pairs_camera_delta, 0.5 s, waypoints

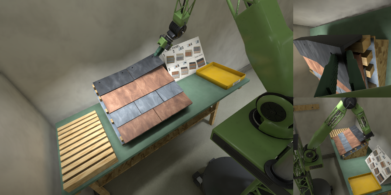R 65 -306 1042, -59 66 47, 61 -1 79, 19. Camera 712, -15 -74 -65

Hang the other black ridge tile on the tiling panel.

position x=+1 y=+11 z=+20 rotation rx=+0.6 ry=+1.3 rz=-0.9 grip=-11
